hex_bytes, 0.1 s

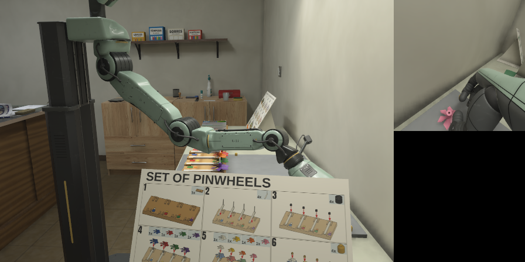R 400 441 867, 45 89 8, 30 -7 -95, 12, tips 22 34 129, 23 78 131, 8 52 89, -13 48 80. Base. Camera 498, -1 22 98, 100 2 0

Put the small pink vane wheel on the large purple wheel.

7FB800815800800800E5B800800800800800800800800800800800800800800800
